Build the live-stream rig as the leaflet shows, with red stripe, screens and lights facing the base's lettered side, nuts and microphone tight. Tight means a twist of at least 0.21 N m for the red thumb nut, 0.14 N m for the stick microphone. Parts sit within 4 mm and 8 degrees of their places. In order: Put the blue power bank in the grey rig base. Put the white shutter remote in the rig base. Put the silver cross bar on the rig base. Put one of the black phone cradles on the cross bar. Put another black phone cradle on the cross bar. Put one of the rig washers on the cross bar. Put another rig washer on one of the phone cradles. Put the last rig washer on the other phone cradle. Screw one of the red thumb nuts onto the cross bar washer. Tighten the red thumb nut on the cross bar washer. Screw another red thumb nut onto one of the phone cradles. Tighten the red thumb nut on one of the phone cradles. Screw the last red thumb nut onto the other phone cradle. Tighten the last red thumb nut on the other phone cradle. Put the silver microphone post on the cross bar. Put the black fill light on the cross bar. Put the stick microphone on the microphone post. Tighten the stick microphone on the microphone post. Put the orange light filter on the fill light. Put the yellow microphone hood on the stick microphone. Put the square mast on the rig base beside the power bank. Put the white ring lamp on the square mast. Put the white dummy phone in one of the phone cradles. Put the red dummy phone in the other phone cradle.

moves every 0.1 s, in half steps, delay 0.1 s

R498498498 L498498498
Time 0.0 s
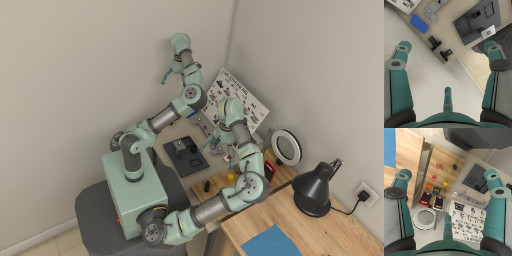C547 R543738445500600500457500590142t500418647i571541647m429541647e557700379 L497741553500600500542500409142t500582647i571459647m429459647e512706490

L496496498
L484492499500498502500
L464486502502498506500
L438478503505494512500e497506516
L414470501505492518500e495508524
L390462496503490524500e494510530
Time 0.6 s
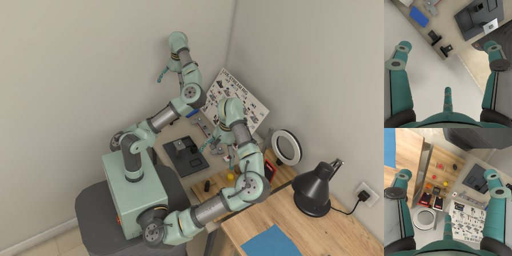C547 R543738445500600500457500590142t500418647i571541647m429541647e557700380 L490739554496600501544503410142t500582647i571459647m429459647e511706491

L369452487502488530500e488506537
L352442474500484534500e484506541
L343432456498480536500e482506545
L340424434494476538500e480508547
L345418412488474539500e479508549
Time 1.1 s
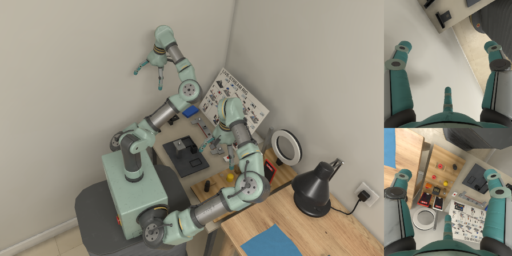C547 R543737445500600500457500590142t500418647i571541647m429541647e557700380 L461728550474597500551514415142t500582647i571459647m429459647e509706498

L356414389484470537500e477512551
L377412368480468535500e475512551
L400414351478464531500e475514551
L430418342475462525500e475516549
L459426336475460519500e474516547
